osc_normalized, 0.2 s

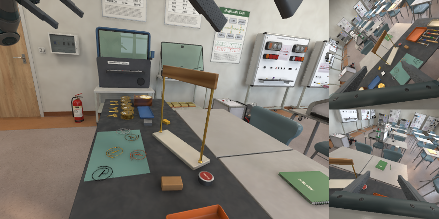R 407 -638 487, 65 -50 -56, -58 -81 5, 103. L 522 -7 528, 45 -67 -59, -88 -21 -44, 128. Camera 124 -671 424, 83 46 -33, 50 -86 7

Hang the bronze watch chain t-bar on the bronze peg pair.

[0.126, -0.056, -0.085, -0.178, 0.012, -0.104, -0.56, 0.000, 0.000, 0.000, 0.000, 0.000, 0.000, -1.00]
